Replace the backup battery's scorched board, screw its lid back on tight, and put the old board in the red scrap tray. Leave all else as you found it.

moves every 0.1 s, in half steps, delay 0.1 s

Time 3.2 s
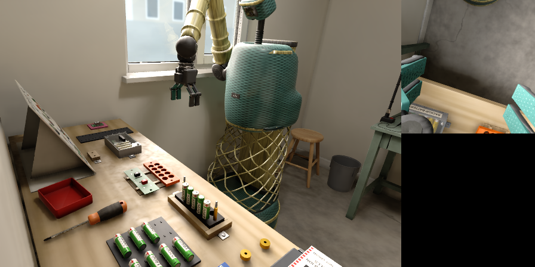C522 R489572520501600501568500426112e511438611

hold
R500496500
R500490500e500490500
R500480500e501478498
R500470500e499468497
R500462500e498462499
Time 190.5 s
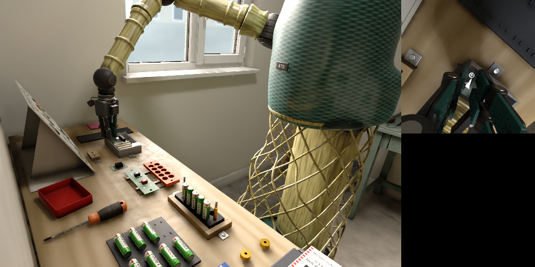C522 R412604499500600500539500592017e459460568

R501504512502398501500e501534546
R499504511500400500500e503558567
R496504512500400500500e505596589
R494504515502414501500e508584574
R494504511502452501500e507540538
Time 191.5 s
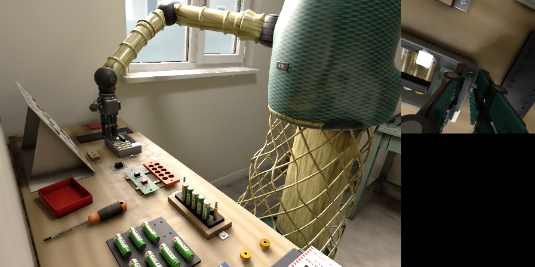C522 R411604503500600500429500570018e461480590

R507504483500606500500e493400394
R501502485502606501500
R499502486500606500500
R496502486497608501500
R493502487499610502500
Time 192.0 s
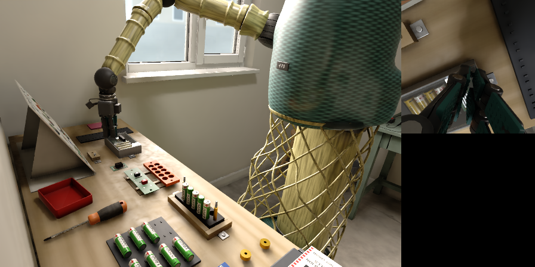C522 R412604500501600500513500599007e459460569

R490502488500612500500e501476446
R490502490500614500500e502478445
R488502493499616502500e504476441
R486502497499618502500
R487502500500618500500
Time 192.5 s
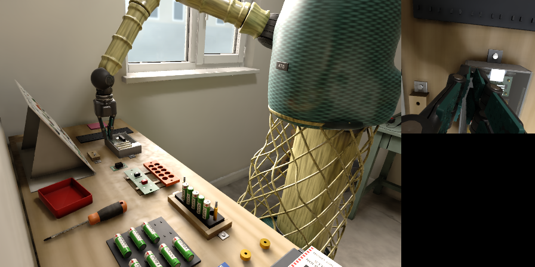C522 R410604497501600500593499536007e460453555

R487502502502618501500
R488502505502620501500
R489502508500620500500
R492502511500618500500
R495502513502618501500
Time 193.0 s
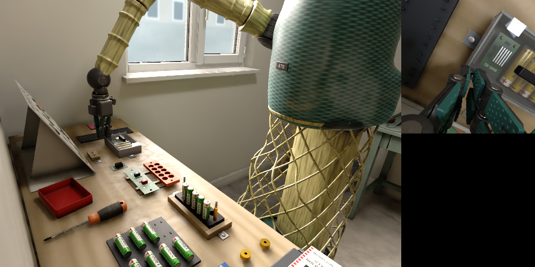C522 R406604498501600499573499432007e462448538

R499504515502620501500
R501504514502620501500e513492441
R506504514500618500500e514494444
R509504514500618500500e517494439
R512504511501618498500e519496435
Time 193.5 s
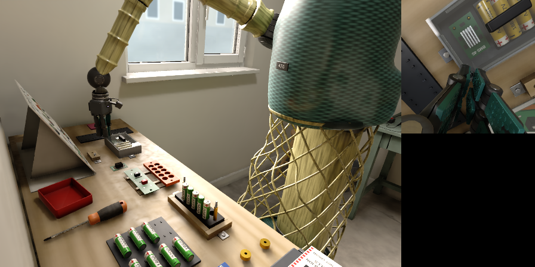C522 R405604502500600499470499405007e466445523

R514504508503618499500e517502434
R515504506503620499500e520502432
R517504502500620500500e522506428
R516504500500618500500e523510426
R515504497501604498500
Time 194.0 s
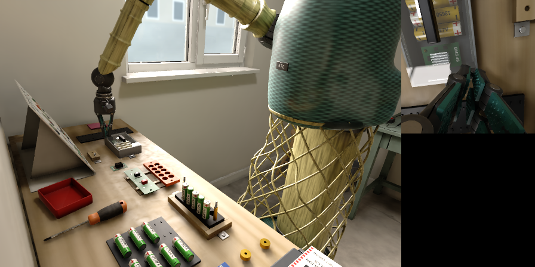C522 R408604504500600499401500486007e471444507

R509504496501560498500
hold
R501504498500502500500
hold
hold
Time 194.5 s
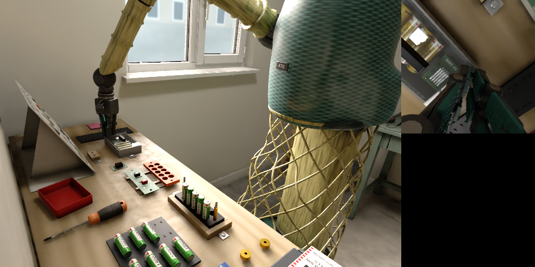C522 R409604504500600500406500534007e474445498

R496504500500452500510
R489502499500402500500
R488502498500384500500
R487504495500384500500
R488504493500384500500
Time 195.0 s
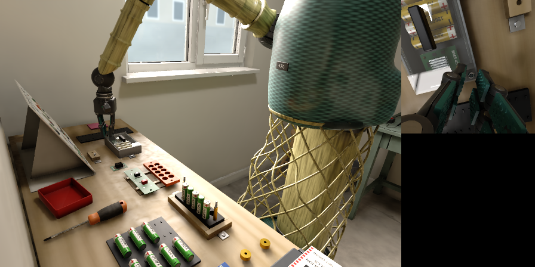C522 R408604504500600500403500477017e471444507

R489504492500384500500
R491504491500384500500
R492502489501384503500e482508560
R496502486499384502500e483508561
R501504485500384500500e486510556
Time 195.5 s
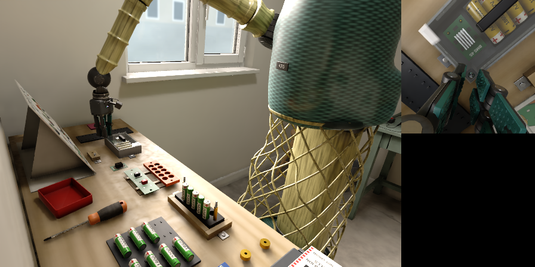C522 R405604502500600500476500403017e466445523

R503502486502384501500
R506502485499384502500
R509502487500386500500
R511502492500386500500
R514502494500386500500
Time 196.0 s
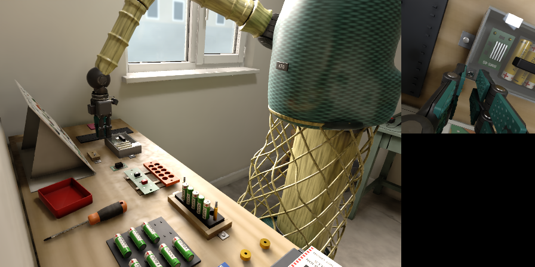C522 R406604498501600500576500435018e462448538

R515502497499386502500e490522562
R516502500499384502500e491522563
R513504505502386501500e494524562
R512504507502386501500
R511504508500386500500
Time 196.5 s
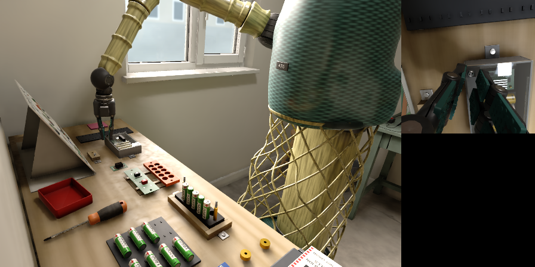C522 R410604497500600500592500538017e460453554

R510504512500388500500
R506504514502390501500
R504504514502392501500e500528552
R502504513502396501500e499532549
R502504510502428501500
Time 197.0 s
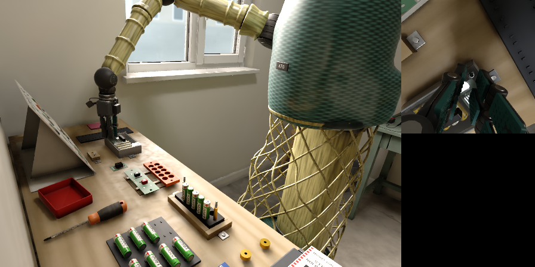C522 R412604500500600500511500599017e459460570

R500504504500470500500
hold
hold
R500502496500546500483
R499504488500590500500
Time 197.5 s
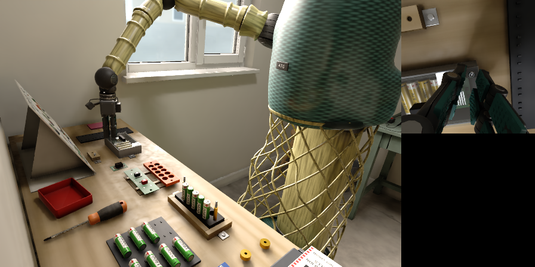C522 R412604501500600500478500597017e459463574

R498502483500606500500e499474450
R496502486500610500500e500476453
R493502487499614502500e501474446
R490502490500616500500e502474440
R489502492498616499500
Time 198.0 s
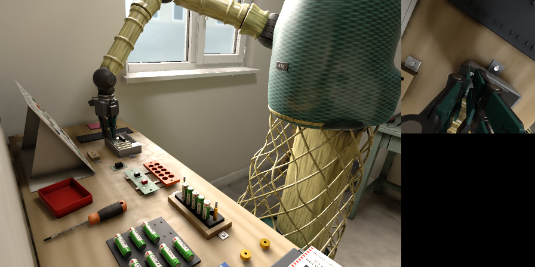C522 R411604498500600500567500574008e460456562

R487502495499616502500
R488502498500616500500
R487502502500616500500
R488502505502616501500
R489502508502616501500e509484437
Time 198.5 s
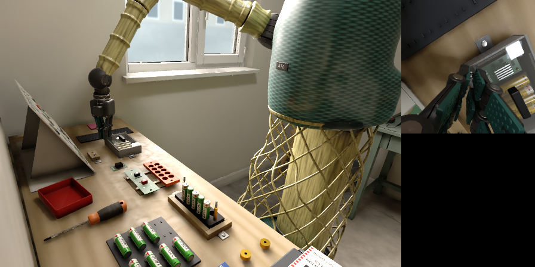C522 R408604497501600499597499474008e461450546

R491502509502616501500
R494502511500616500500
R498502512500616500500
R500502513502616501500
R504502514503616499500
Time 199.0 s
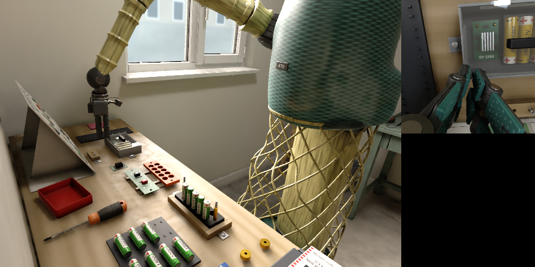C522 R405604500500600499520499402008e464446531

R507504513500616500500
R510504512500616500500
R510504510503616499500e517498439
R514504508503616499500e519500435
R515504506501616498500
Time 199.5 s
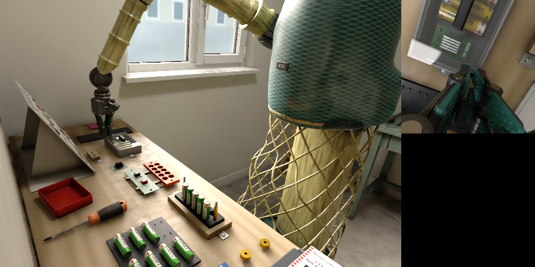C522 R406604503500600499422500437008e468444516

R514504503501616498500
R516504500501614498500
R513504498503582499500
R505504498503536499500
hold
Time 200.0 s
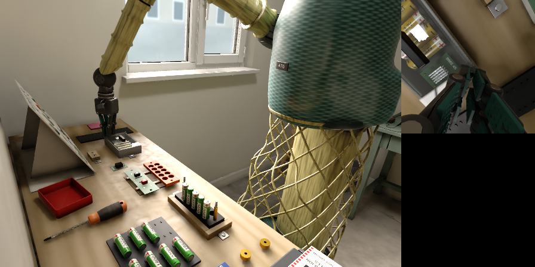C522 R409604504500600500405500531008e474445500

hold
R500500500500500500500
hold
R500500500
hold
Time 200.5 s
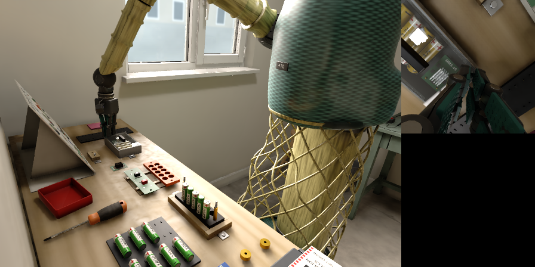C522 R409604504500600500406500534007e474445499

hold
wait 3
R500500500500500500513
hold
hold
hold
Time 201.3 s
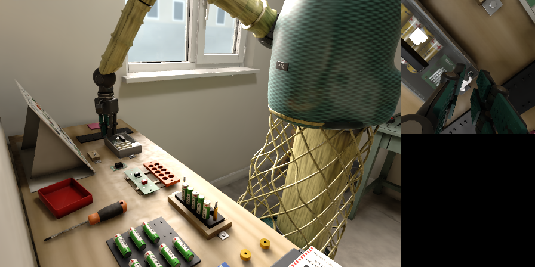C522 R409604504500600500406500534020e474445499

hold
R503496499
R503490499
R501476498500492500500
R500464496500480500500
R501466489500454500500
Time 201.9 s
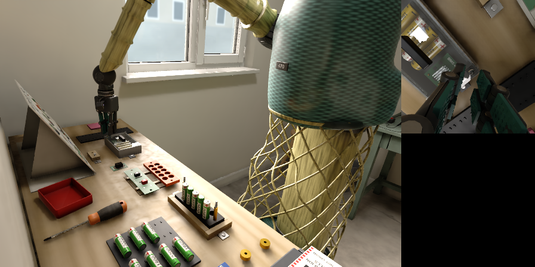C522 R409600504500600500405500530020e475443499

R503478486500426500500
R500488482500406500500
R502496479500396500500
R502498479500392500500
R503498477500390500503
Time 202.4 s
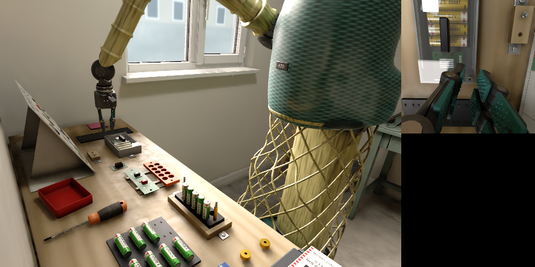C522 R410596499500600500412500452020e474437508

R503498477502390501500
R502500479502390501500
R502500479500390500500e482506556
R502500479500390500500e482508560
R502500479500390500500
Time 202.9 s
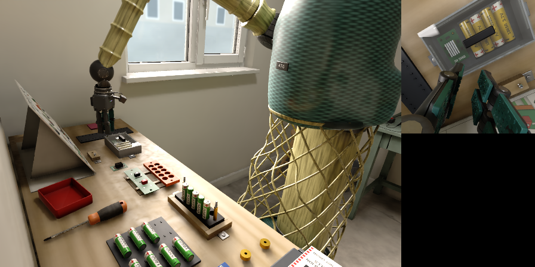C522 R411596493500600500500500400023e470437520

R502498479500390500500
R501498478500390500500
R503500477502390501500
R502500479502392501500
R502500479500392500503
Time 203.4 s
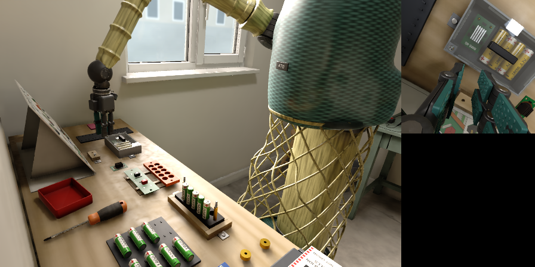C522 R412596487499600500587501451023e466441534

R502500479500390500500e482532556
R502500479500390500500e483534552
R502500479500390500500e485534544
R503500477502390501500e487534536
R505498478502390501500e488536535
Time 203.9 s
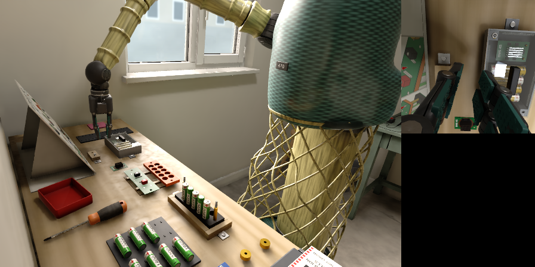C522 R412596481500600500586500552026e461449547

R504500480500390500500
R502500479500390500500
R502500479502390501500
R503500477502392501500e491534520
R505500478500394500500
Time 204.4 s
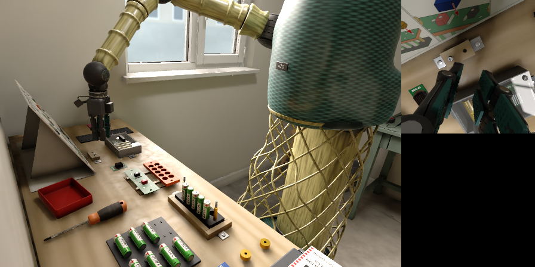C522 R413596475500600500497500600026e459458554

R502506483500406500500
R501516485500422500500
R501522489500448500500
R501522494500474500500e494526499
R501514498500490500500
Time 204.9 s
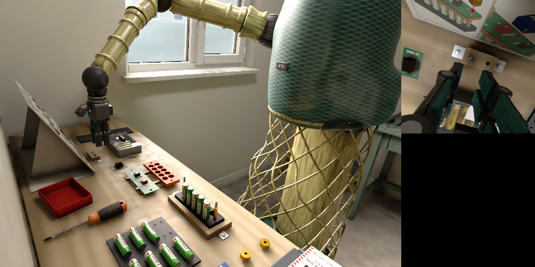C522 R413600471500600500432500574026e456467556

R502506501
hold
hold
hold
hold
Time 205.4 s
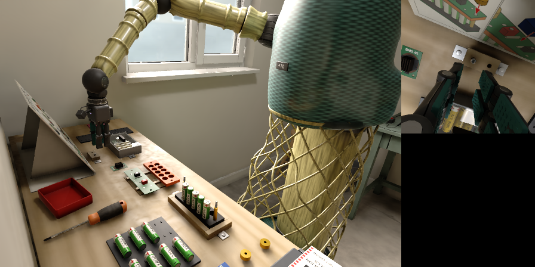C522 R413601471500600500431500572026e456469556

R497506496
R492514494500500500494
R490522493
R490528493500500500492
R494530494
R497524496
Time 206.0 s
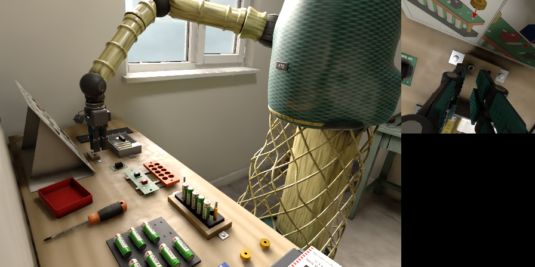C522 R412606470501600500431501572018e455472553

R501514498
R502508501
hold
hold
hold
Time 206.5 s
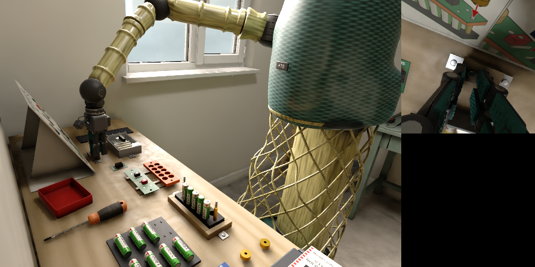C522 R411610470500600500431501572018e455475551

hold
hold
R501498498
hold
R501498498
hold
hold
R501500498500500500482
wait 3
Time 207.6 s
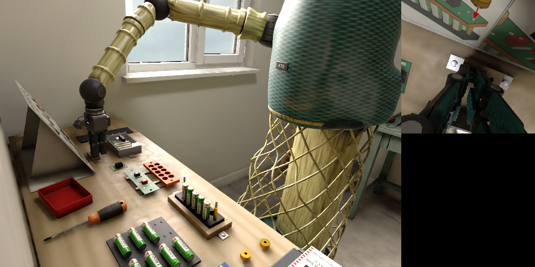C522 R411610469500600500431501572008e455475551

R502498501
R502494501
R502488501
R502472501
R505458503502498501500e505474516
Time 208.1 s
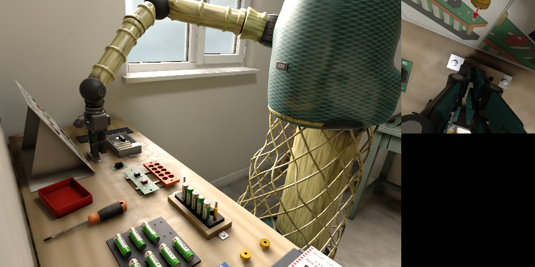C522 R411608469500600500431501572008e455474552

R519452510502492501500
R541456522500484500500
R563470536500474500500
R579484547501468498500e514468559
R588492551501464498500e515474562
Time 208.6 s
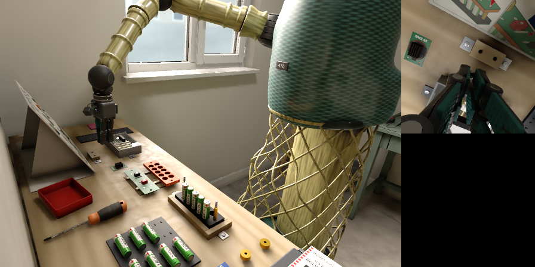C522 R420598474499600500422499563008e457464560

R590494552501464498500e516474560
R586496550501464498500e516478556
R579496544501468498500e515482549
R559498534501476498500
R538500522501484498500
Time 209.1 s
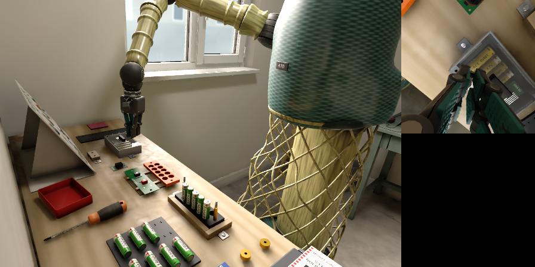C522 R443596489499600500406500535008e461457576

R518500509
hold
R500500500
hold
hold
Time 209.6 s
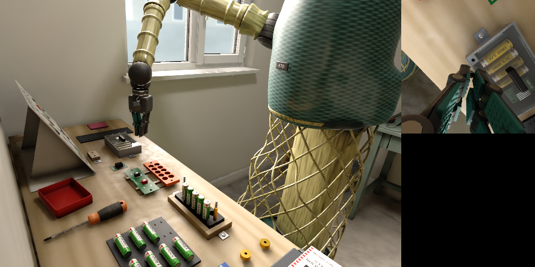C522 R448596492500600500404500528008e462456579

hold
R499504493
R498510487
R496516486
R496520486
R498520492
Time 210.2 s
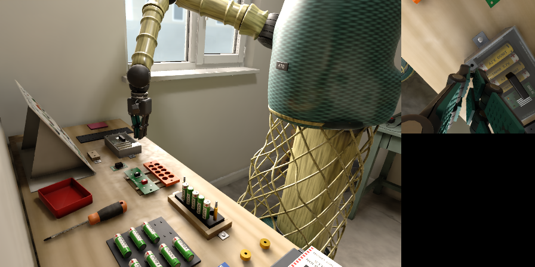C522 R447599489500600500404500528008e461457576

R499514497
R500506500
hold
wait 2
R500502500
R500504500
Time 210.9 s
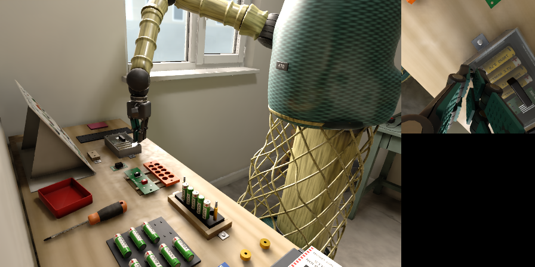C522 R447601489500600500404500528008e460459574

R501504498
R501504498e499506502
Re499508506
R502504501
R500504500
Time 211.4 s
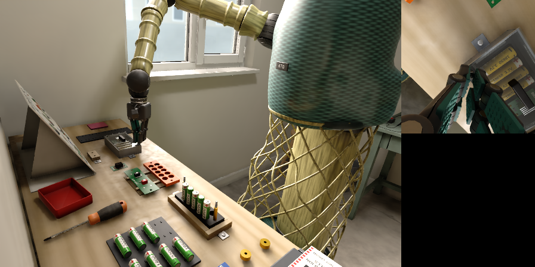C522 R447602489500600500404500528008e460460574

R500504500
R501504498
R501504498
R500502500
hold
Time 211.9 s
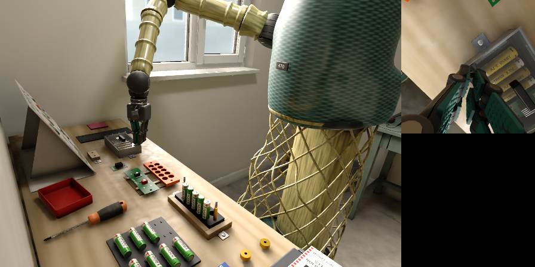C522 R447604489500600500404500528008e460461573

hold
hold
hold
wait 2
R506500497500540500500
R510500494500582500500e502472467
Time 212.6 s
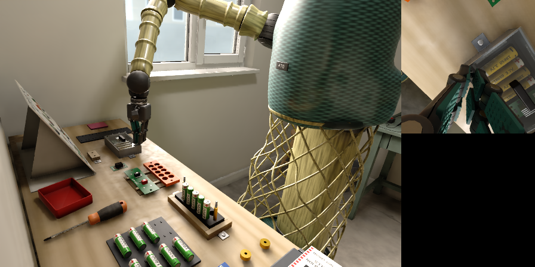C522 R447604489500600500404500528007e460461573

R511500492500596500500e503458447
R510500490498598499500
R508500489498598499500
R507500488498598499500e502486471
R504500488498598499500e502490471
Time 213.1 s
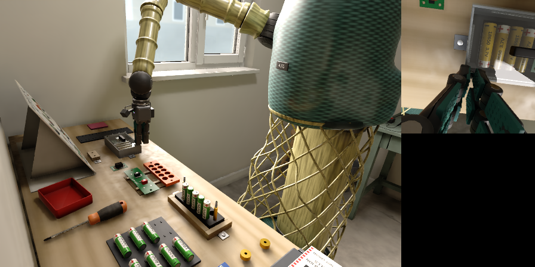C522 R449604487500600500459500591007e461453563

R502500488498600499500e503486470
R499500488498602499500e503484465
R497500489498602499500e505482462
R494500490498604499500e506482463
R493500492498608499500e507480461
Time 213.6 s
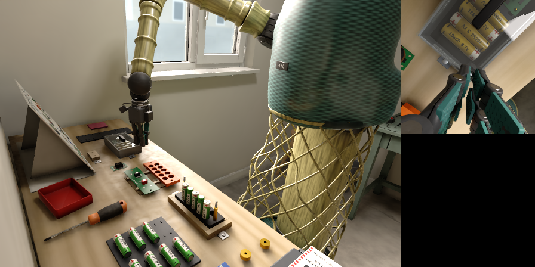C522 R449604484500600500552500586007e462448553

R492500494498610499500e509478453
R491500495500612500500e512474448
R489500499500616500500e514474444
R490500502500618500500e516472440
R493500505500618500500
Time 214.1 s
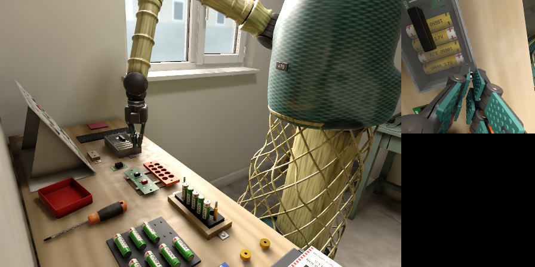C522 R445604482500600500600500497007e464442541

R494500508500618500500
R496502512501618498500
R500502513501618498500
R502500513501616498500e522482441
R506500514501616498500e522484446
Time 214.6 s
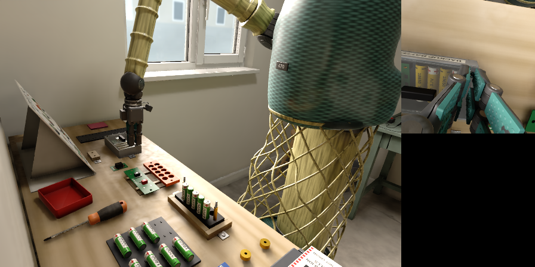C522 R442604484500600499540499408007e470436524

R510500515501618498500e522486446
R513498514501618498500e521490448
R517498511501616498500e521490452
R518498509499616497500e521490457
R521496507499618497500e521492457
